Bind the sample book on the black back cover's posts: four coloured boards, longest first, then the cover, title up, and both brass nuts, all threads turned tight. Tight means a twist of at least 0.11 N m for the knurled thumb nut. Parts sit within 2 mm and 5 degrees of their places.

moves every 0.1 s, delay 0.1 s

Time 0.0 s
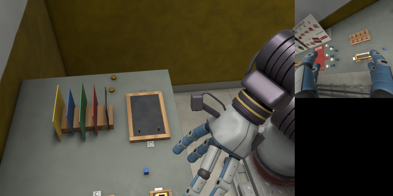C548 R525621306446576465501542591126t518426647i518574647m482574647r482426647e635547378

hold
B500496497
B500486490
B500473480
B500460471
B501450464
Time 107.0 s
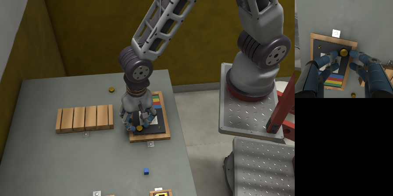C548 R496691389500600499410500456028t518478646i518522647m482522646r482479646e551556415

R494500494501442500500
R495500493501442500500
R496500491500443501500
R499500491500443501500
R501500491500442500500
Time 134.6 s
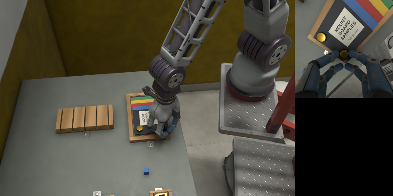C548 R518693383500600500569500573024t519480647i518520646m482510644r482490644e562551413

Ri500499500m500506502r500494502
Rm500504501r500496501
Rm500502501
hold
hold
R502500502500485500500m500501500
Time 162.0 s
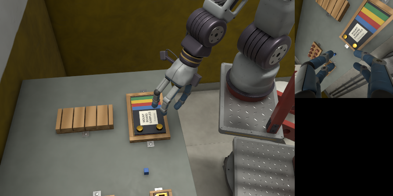C548 R519663383465590476560542568050t519467647i518533646m482533646r482467646e599541437

done
